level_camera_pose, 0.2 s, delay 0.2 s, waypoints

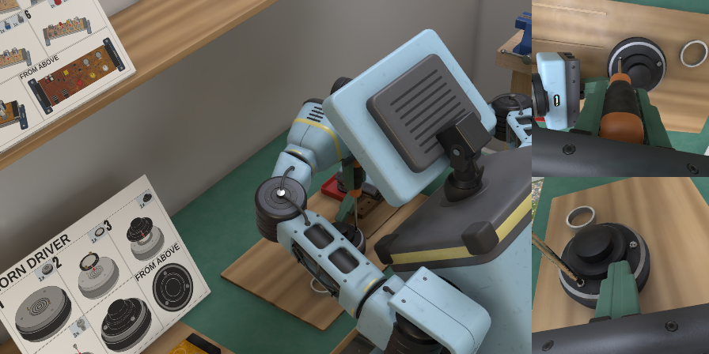R 75 1293 1552, -54 54 -65, -77 -1 64, 0. L 106 1161 1519, 1 100 -2, -71 -1 -70, 29. Base. Camera 1360, -4 60 80, 100 7 0
R519823638446554435423499564000 L526790630501600498429499430029 B500500500

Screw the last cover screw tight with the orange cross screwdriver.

R519825638447555436423500564000 L526791630500600497400500491000
